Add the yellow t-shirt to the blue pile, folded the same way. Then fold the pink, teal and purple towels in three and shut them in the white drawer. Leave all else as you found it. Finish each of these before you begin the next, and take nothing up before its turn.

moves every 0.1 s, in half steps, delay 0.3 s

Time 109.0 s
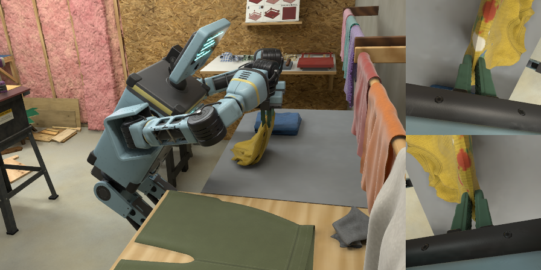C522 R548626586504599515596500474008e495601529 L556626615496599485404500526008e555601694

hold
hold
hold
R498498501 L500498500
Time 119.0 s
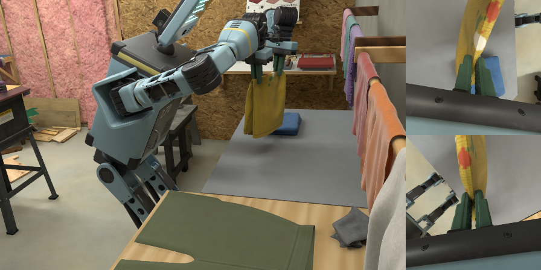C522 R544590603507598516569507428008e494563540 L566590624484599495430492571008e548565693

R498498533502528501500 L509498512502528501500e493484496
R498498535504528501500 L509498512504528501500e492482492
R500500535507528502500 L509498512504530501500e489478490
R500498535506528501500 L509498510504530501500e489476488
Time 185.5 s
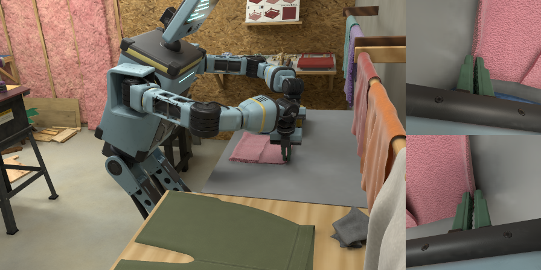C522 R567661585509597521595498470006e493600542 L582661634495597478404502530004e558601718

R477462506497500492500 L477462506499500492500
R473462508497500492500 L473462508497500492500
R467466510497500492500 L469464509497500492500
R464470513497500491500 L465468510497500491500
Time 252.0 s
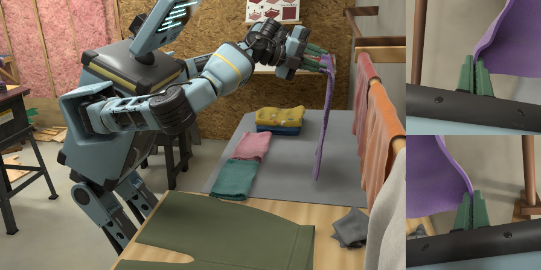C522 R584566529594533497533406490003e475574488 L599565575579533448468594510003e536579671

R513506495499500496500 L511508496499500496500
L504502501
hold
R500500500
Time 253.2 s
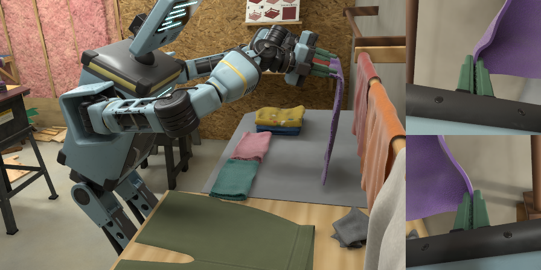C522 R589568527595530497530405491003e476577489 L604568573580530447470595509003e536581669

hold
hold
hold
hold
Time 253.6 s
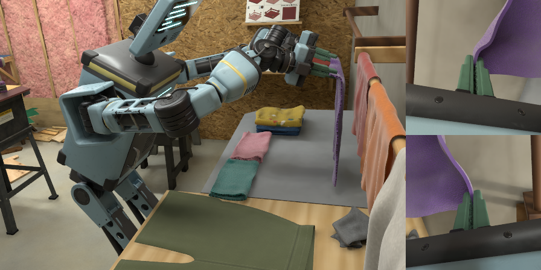C522 R589568527595530497530405491003e476577489 L604568573580530447470595509003e536581669

hold
hold
hold
hold
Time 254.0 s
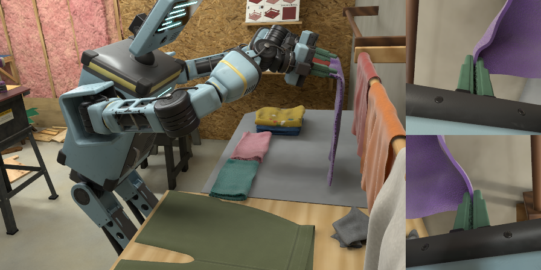C522 R589568527595530497530405491003e476577489 L604568573580530447470595509003e536581669

hold
hold
hold
hold
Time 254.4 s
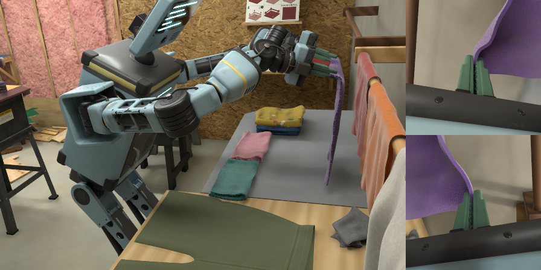C522 R589568527595530497530405491003e476577489 L604568573580530447470595509003e536581669

hold
hold
hold
hold
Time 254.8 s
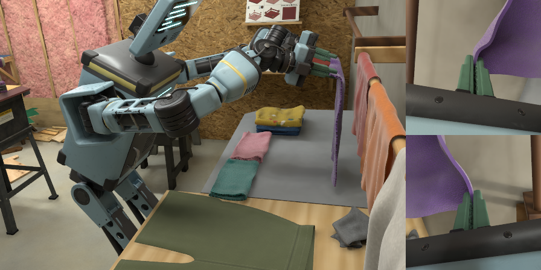C522 R589568527595530497530405491003e476577489 L604568573580530447470595509003e536581669

R506512498501502502500 L506514498503498501500
R509524495503504508500 L509528497505496507500
R507534495504504511500e507498508 L508538497506496511500
R499538498505504513500 L500540500507496513500
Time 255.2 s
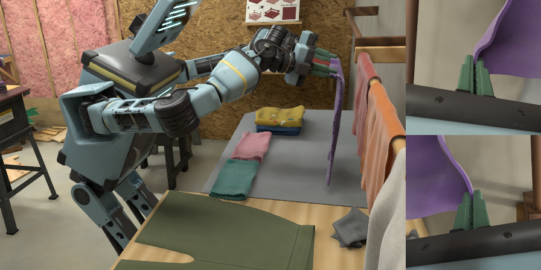C522 R590569527595531497530405491003e477577489 L604569573580531448470595510003e536581669

R486542503503502516500 L484544503505498515500
R475546507504500518500 L473546508507498519500
R467546510507500519500 L468544511507500521500e498500513
R462546512508500523500 L464544511505500521500e498498513
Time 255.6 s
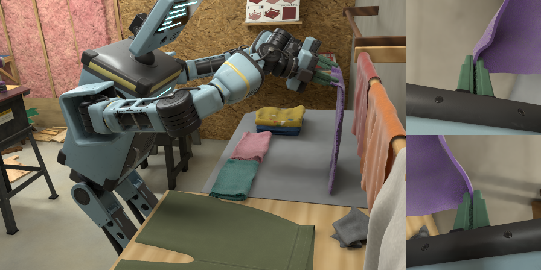C522 R589579527591542496541410487003e477578490 L603579573577542452459590513003e537583668

R458544513506500523500 L458544513506500523500
R454542514506500523500 L454544514509500524500
R450546516507500525500 L450544516509500524500
R448546516508500527500 L448546516507500525500
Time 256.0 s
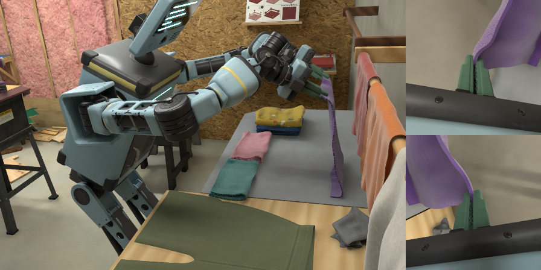C522 R580588530583555498554418483003e476579487 L595588576569556455445582518003e536583671

R448548516509500526500 L450548516508500527500
R450548516510500528500e493500492 L450550516510500528500
R450550516508500529500e496502495 L450550516510500528500
R450550516508500529500 L450550516508500529500
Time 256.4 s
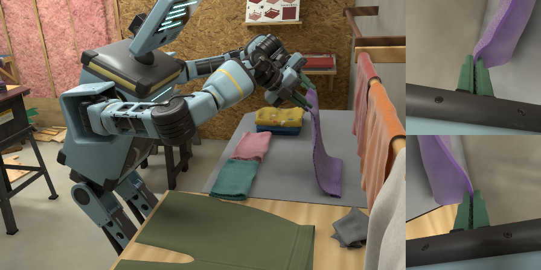C522 R569598533571570502569431478003e474581485 L584598580558570458431569522003e536585673

R450554516509500531500 L450552516509500531500
R450550516508500529500 L450550516510500528500
R450550516508500529500 L450550516510500528500e499508504
R452548515510500528500 L452550515508500529500e499510504
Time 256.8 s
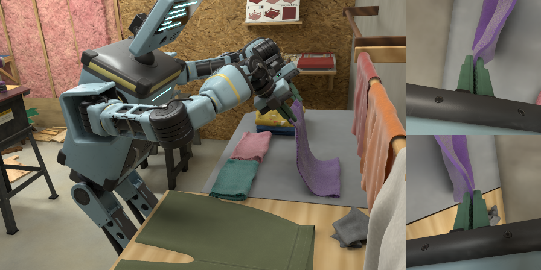C522 R558609537555583507582448474003e473583484 L573609583541584464418552526003e536588675

R454546514509500526500 L454548514508500527500e499514504
R454548514507500525500 L454548514507500525500
R456544514507500525500 L456544514509500524500
R458542513507500525500 L460542514509500524500
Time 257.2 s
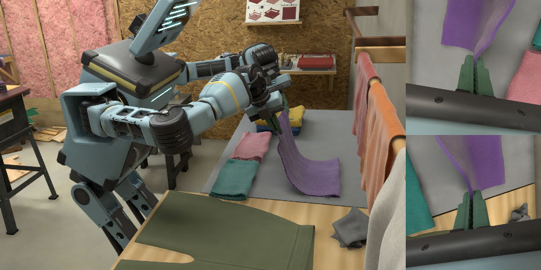C522 R549619540540591512589465472003e472587483 L564619586526591468411535528003e536591676

R462540512508500523500 L462540513508500523500
R464538511507500521500e497512497 L464538511505500521500
R465534510505500520500 L465534510505500520500
R470530511504500518500 L470532511506500517500
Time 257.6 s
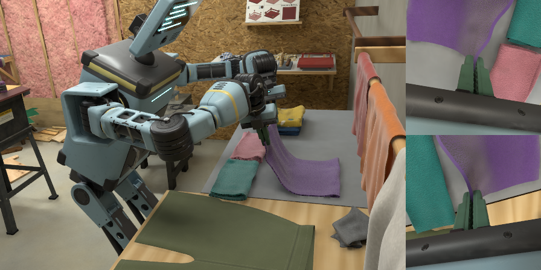C522 R539629543522596517594484470003e472592482 L554629589508596474406516530003e535595677

R474528509505500515500 L472528510506500517500
R477524508505500513500 L477524506505500515500
R486514503503500509500 L486514503
hold
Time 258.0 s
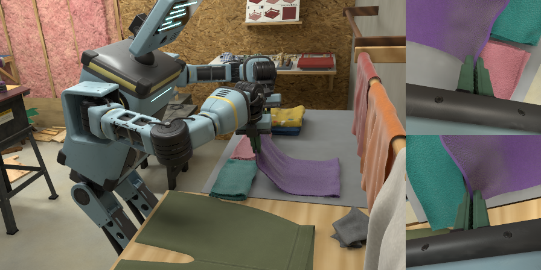C522 R533635545510597521595497470003e472594482 L547636591496598478405503530003e535598677

hold
hold
hold
R491502503 L491500503499500503500
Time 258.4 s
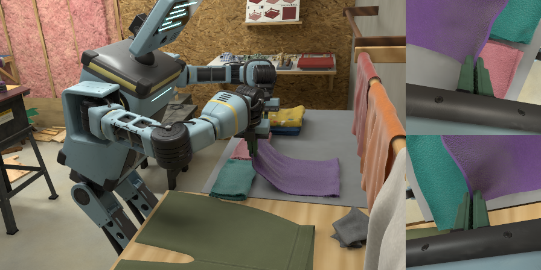C522 R532637545507597522595500470003e472596482 L546637592494598479405501530003e535599677

R479502507 L480502505
R471502508 L473502508
R469502509499498503500 L469502509
R471504508 L471502508
R475502507 L477502506
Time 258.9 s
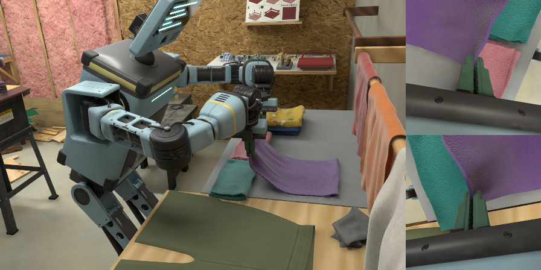C522 R528637546508597522595499470003e470596481 L543637593493597479405500530003e534600679

R486502503 L486502503
R496500501
L500500500
hold
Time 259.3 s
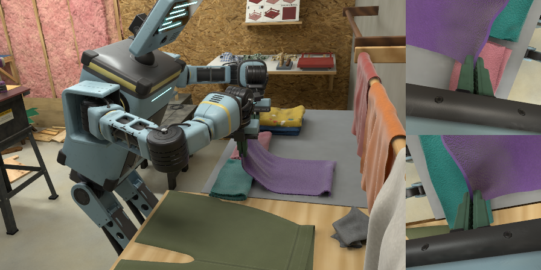C522 R523637548507598521596500471003e469597480 L538637594493597479405500530003e534600681

hold
hold
hold
hold
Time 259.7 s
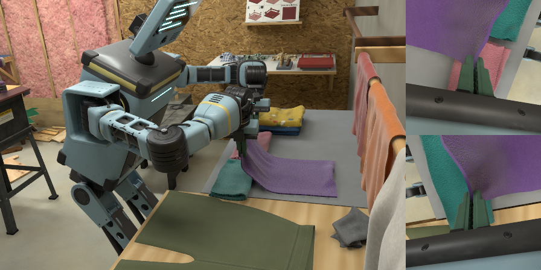C522 R523638548506598521596500471003e469597480 L538637594493597479405500530003e534600681

R509500495 L511500496
R520500491 L520500491e503496490
R529500487500502500500 L528500488e504492488
R534500488 L531500487
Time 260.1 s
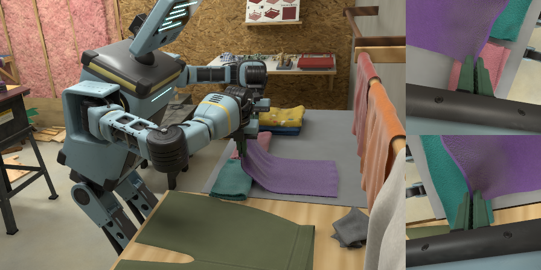C522 R524637547506598521596500471003e469597480 L539637594493597479405500530003e534600681

R536500487 L536502487
R538500487501500502500 L538502487499500503500
R538506487502500506500 L540508486500500506500
R540514488503500509500 L540514488503500509500
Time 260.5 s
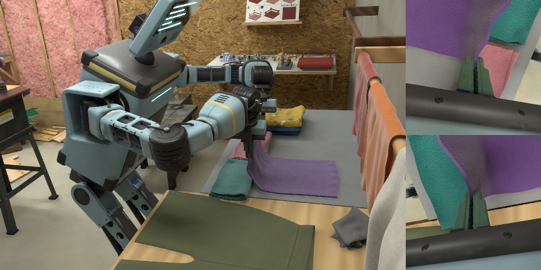C522 R531637545507598521595500470003e471596482 L545638591493597479405500530003e535599677

R540522488504500511500e522502526 L538520488504500511500
R538524488504500511500 L536524489504500511500
R536526489503502509500 L535530490503500509500
R533532490503502509500 L533534490503500509500
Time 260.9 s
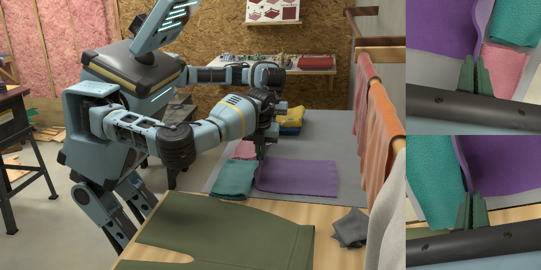C522 R539640542500597523595507470003e476597487 L554640588486597480405493530003e536601671

R529536492503500509500 L530536489503500509500
R526538491501500510500 L526536491503500509500
R524536491501500510500 L523536494503500509500
R521534495503500508500 L521534495503500508500
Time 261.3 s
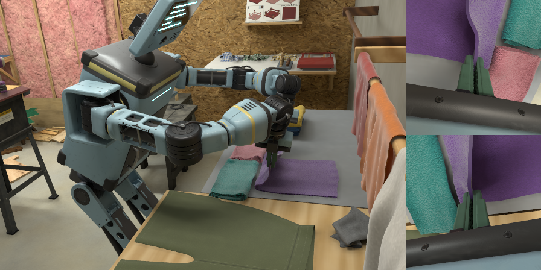C522 R546647540493596526594515470003e480599494 L561647586479596483406485530003e536603663

R518532496502500506500 L517532494502500506500
R515530495502500506500 L513532495502500506500
R513528495 L511528496502500506500
R509524497501500504500 L509524497
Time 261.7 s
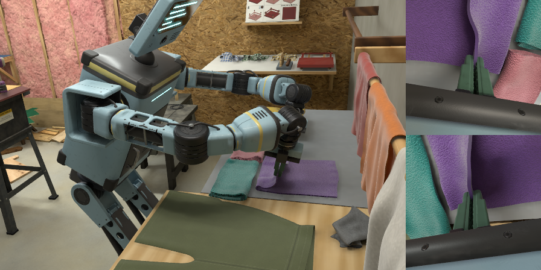C522 R551655538487595528593521470003e484602501 L566655584473595484407479530003e536606656

R506514498 L506514500
hold
hold
L498500501501500502500
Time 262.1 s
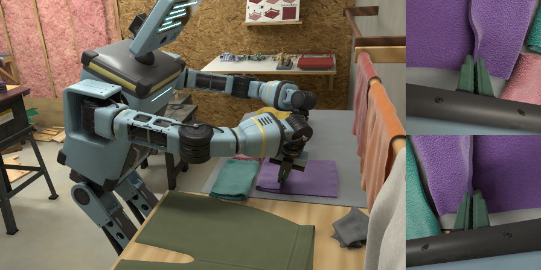C522 R553660537484594529593524471003e487604506 L568660584471594485408476530003e535608652

hold
L499500498
hold
R498500501500500500510 L500500500500500500510
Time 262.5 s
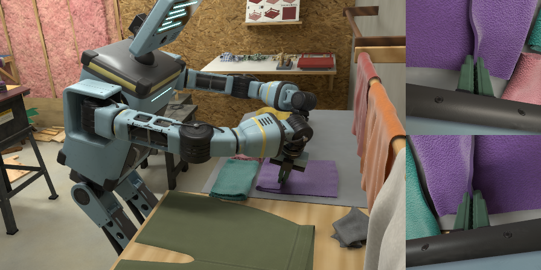C522 R553660537485594529593524471003e487604506 L568660584470594485408476530003e535608652

R500498500499500498504 L500498500499500498504
R500498500499500498504 L502498499499498496506
R500498500499500496500 L502498499501498496500
R500500500498500494505 L501500502501500496510
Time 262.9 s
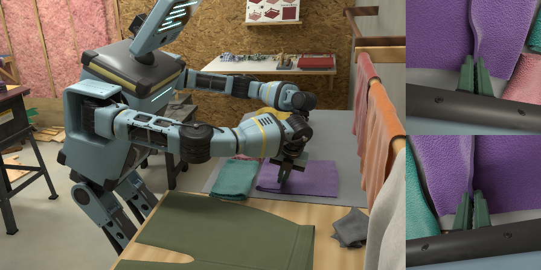C522 R553659537485595529593523471005e486604505 L568659584471595485408476530003e535608652

R500500500498500494500 L500500500499500496500e501492510
R502500499498500494506 L502500499498500494513
R502500499498500494500 L504498499498500494500
R502500499498500494503 L502500499498500494503
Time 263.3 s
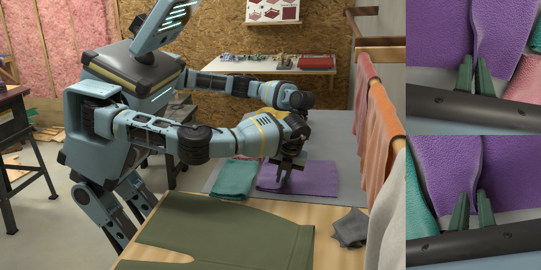C522 R553659537489595527593520470014e485604503 L568659583475595484407480530013e536607654

R504500499497500492500 L504500499497500492500
R506502498497500492500 L506500498499500490500
R513504495497500491500 L514502497499500490500
R521504493497500491500 L523504494497500491500
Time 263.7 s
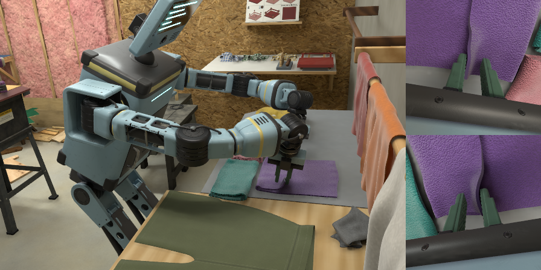C522 R554659537494597525594514470023e484604501 L569659583480596483406486530023e536607656

R527504492496500489500 L527504492496500489500
R529502492496500489503e504490505 L527504492496500489503
R526500491496500489500 L525500493496500489500
R523496492495500487500 L523496492495500487504
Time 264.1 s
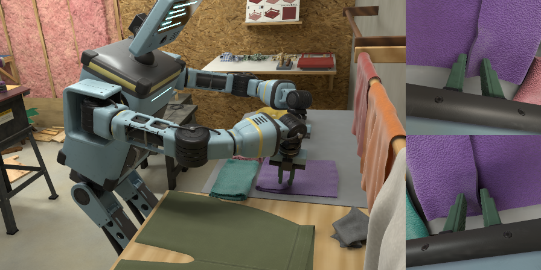C522 R558660536500597523595507470023e484605501 L573660582487597481405493530023e536607656

R521494495497500486500 L523494492495500487500
R521492495498502488504 L523492494495498487500
R525490493500506489500 L524490491493494492500
R529488492507512491500 L528488490490488497504
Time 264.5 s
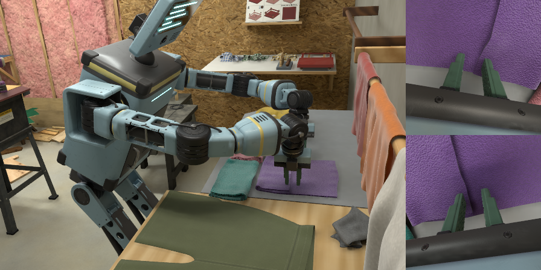C522 R563659534509597520595497470026e484603501 L578660580496597478405503530028e536606656

R535484492515520495500 L534486488487480505500
R539482490518526498504 L538482487482476509500
R543480491520528497500 L541480485482474509500
R545482488520528497500 L542482487482474509503
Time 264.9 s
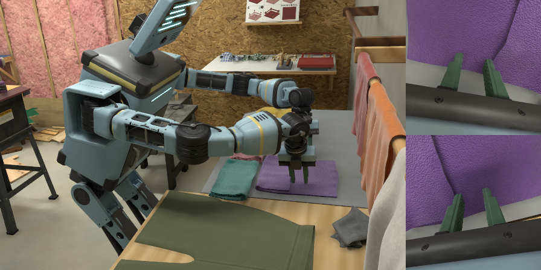C522 R569657532517596524592493461030e485603502 L584657578500596471402507521032e536606655

R541486490520526495500 L540486488481476507500
R539492490516524492500 L536494489480476505500
R536500489515524488500 L535500490481478500500
R535504490514524486503 L533504490482478498500
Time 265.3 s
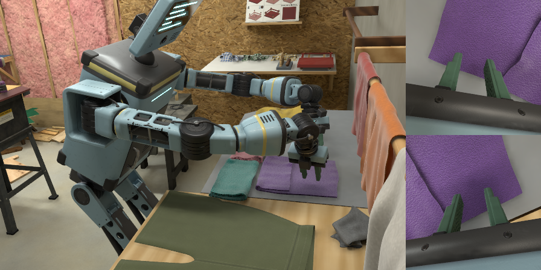C522 R579653530526590535580499441034e488602508 L594653575501590456400501499035e536606651

R530508489512522487500 L530508494484480497500
R528510488512520487500 L526510495484480497500
R526510489511518488500 L524512496484482497500e497514516
R522512490509516488500 L522512496484484497500e498512513
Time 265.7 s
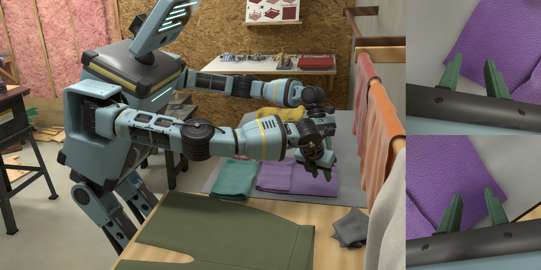C522 R586654528540583538569499428037e488605508 L601654573510583446401501484035e535608651

R520512491509516490500 L521512499486486496500
R516510492508514493500 L516512498489488498500
R509508497504508494500 L510508499493492498500
R504502499
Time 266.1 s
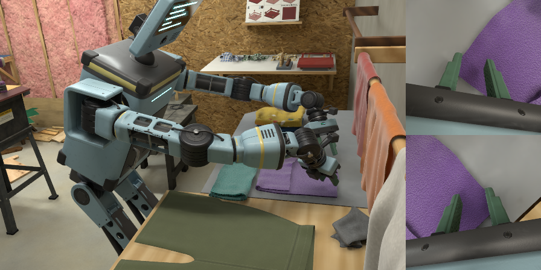C522 R591656526550578538561499420037e486608507 L605656572517578439404500473035e535612653

hold
hold
R500504500 L500504500
R501514496 L500514500
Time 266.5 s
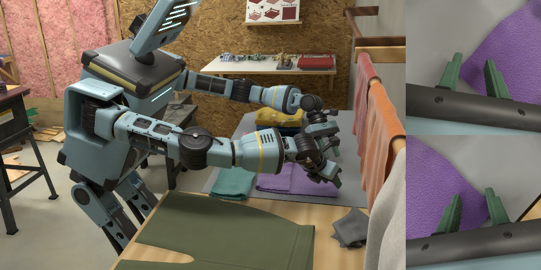C522 R592657525554576537558499418037e486610507 L606657572520575437405500470035e534613654

R500526494 L503524501
R499530496 L504526501
R499526496 L504524499
R499516496 L502516499
R499510498 L500510500
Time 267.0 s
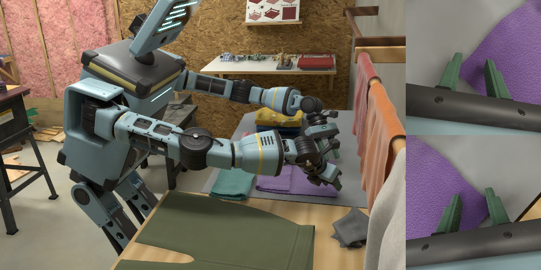C522 R592662524554576537558500418037e486611508 L607661572520576437405500470035e534615652

hold
hold
hold
R500510500501500502492 L498510501503500501495
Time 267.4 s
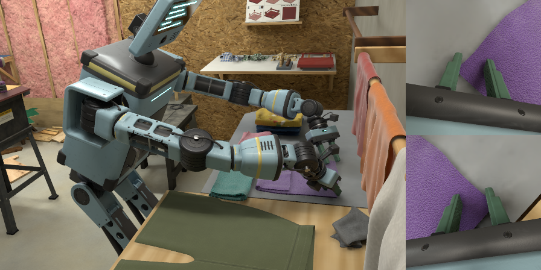C522 R592663524554575538558499418037e486612509 L607662572520575437405500470035e533615651

R499510503
R497510503499500503490 L498508501502500499495
R497508503 L496508499
R497510503498500501495 L496508499503500501495
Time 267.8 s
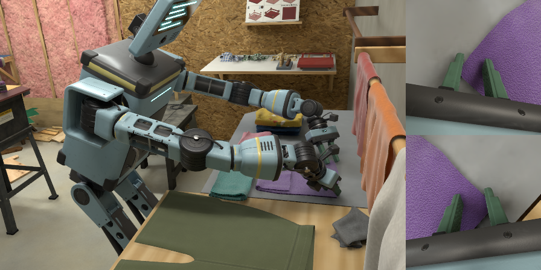C522 R591663524554575538558500418025e486612509 L606662572520575437405500470025e533615652

R495510504 L494508500
R495510504501500502495 L496508499503500501495
L496508499
R497510503499500503495 L496508499502500499495
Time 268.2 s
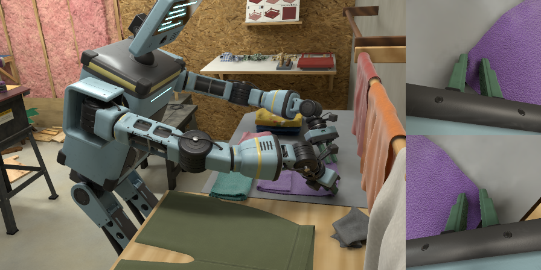C522 R591663525554575538558499418019e485613507 L606662572520575437405500470020e533616653

R496510506 L494508500
R495510504499500503497 L494508500501500502497
R495510504
R495510504 L496508499
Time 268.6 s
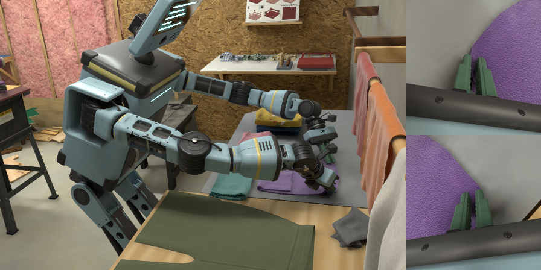C522 R591663526554575538557499418009e485613506 L605662571521575437405501469009e533616654

R495510504 L494510500
R495510504 L494510500
R496510501501498502495
hold
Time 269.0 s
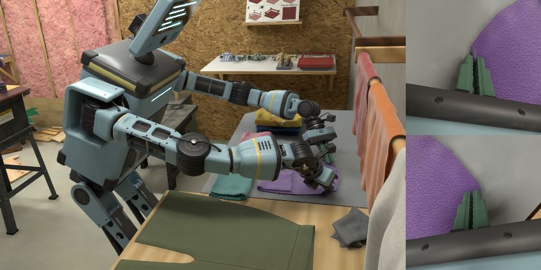C522 R590663527554575537557499418003e484614505 L603662571520575437405500469005e533616655

hold
hold
hold
R502502499498500501510
